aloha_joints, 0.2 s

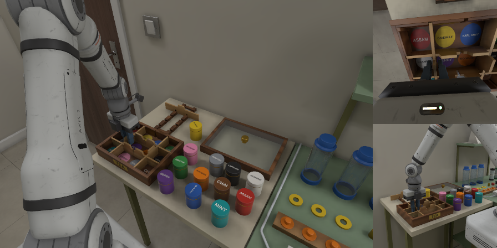R joints -42 33 115 0 32 40, 414 322 35, 0 0 -100, 5 -100 0, 16. Torso joints 524. Base. Camera 53 -271 627, 60 50 -63, 61 -79 -5
[-0.737, 0.570, 2.005, -0.001, 0.565, 0.691, 0.14, 0.524, 0.000, 0.000, 0.000]

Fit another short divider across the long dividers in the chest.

[-0.737, 0.571, 2.005, -0.001, 0.566, 0.690, 0.22, 0.524, 0.000, 0.000, 0.000]
